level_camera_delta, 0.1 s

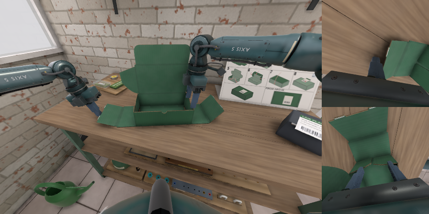R 131 265 391, -1 100 -2, 5 -2 -100, 68. L -292 330 378, 25 97 2, 97 -25 3, 0. Base. Head 0 38. Camera 351, 0 61 79, 100 0 0

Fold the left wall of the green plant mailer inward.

R501514502501500500499 L505501501500500495500 B500500500
